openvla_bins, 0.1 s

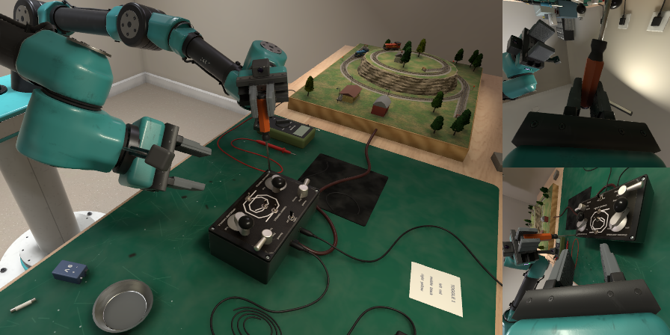R -86 2 522, 79 25 56, -16 97 -20, 44. L 19 -111 595, -5 63 -78, 99 -7 -12, 17. Camera 465, 4 -80 -60

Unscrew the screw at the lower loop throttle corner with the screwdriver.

128 128 128 128 128 128 120 128 126 127 127 128 128 0
